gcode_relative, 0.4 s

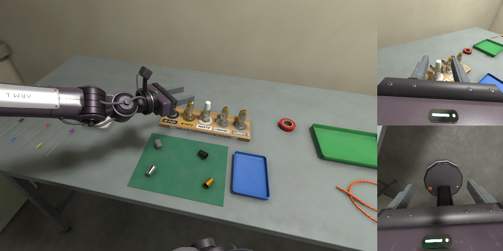R 375 11 213, 0 0 -100, 0 -100 0, 110. L 624 494 188, 98 13 -17, 14 -99 0, 46. Camera 352 25 568, 38 61 -69, 87 -49 4

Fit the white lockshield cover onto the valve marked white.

M2
